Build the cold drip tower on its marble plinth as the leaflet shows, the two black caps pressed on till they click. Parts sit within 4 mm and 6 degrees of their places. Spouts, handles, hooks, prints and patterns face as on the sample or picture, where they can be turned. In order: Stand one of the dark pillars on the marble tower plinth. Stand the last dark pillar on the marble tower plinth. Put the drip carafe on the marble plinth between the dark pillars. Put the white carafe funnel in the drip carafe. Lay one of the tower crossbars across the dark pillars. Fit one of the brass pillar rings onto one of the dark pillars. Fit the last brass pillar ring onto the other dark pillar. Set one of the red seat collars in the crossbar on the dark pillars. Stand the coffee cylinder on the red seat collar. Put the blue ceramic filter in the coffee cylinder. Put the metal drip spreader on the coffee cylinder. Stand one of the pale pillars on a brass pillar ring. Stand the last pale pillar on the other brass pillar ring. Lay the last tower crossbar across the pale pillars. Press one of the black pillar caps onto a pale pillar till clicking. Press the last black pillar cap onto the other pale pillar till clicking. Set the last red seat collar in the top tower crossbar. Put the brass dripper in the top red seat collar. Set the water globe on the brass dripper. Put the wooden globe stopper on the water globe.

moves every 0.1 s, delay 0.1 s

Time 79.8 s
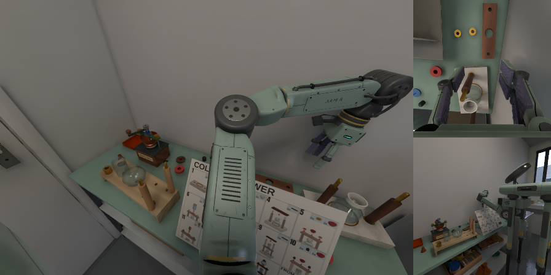C535 R598581336485599506536499593063e516537320

R457520527498500496500e455514505
R461527524498500496500e458518504
R466532522499500497500e464520503
R473536518499500498500e471521503
R479536514499500498500e477519502
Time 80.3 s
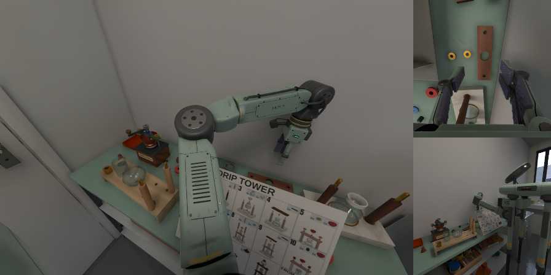C535 R575593351493600503537500593063e493545323

R487530510
R494520506
R499510502
hold
R500500500
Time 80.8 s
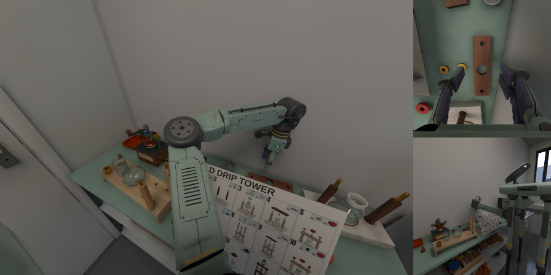C535 R568606355495600502537500593063e486552324

hold
hold
Re500486495
Re502474491
Re504468488
Re504469487
